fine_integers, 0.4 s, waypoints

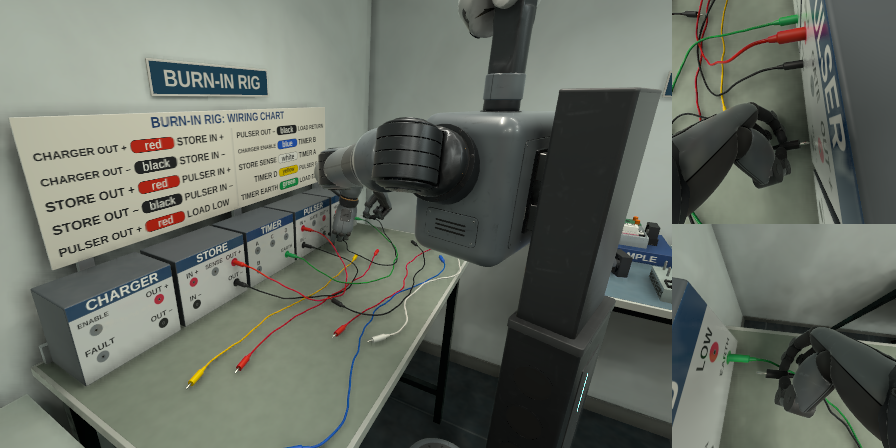R 628 -308 57, 28 43 -86, -12 -87 -48, 0, tips 17 34 108, 25 55 109, 6 45 63, -14 43 56. L 622 -128 35, 54 -32 -78, 50 -62 60, 0, tips 17 -42 107, 25 -62 108, 6 -45 64, -13 -42 57. Base. Camera -243 677 495, 69 -64 -33, -68 -73 0
62785,-30814,5744,-26291,2589,-3288,0,1667,3400,10762,2471,5545,10869,560,4490,6323,-1358,4301,5597,62206,-12847,3546,23719,9358,5502,0,1652,-4176,10656,2538,-6235,10796,560,-4475,6380,-1350,-4224,5682,0,0,0

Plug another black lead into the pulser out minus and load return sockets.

62768,-30835,5751,-26289,2589,-3288,0,1944,4085,10502,2371,4843,10447,560,4492,6314,-1348,4305,5588,62726,-12832,2978,23728,9352,5483,28,2167,-5593,9751,2444,-4889,10057,560,-4432,6383,-1332,-4187,5700,1,0,2
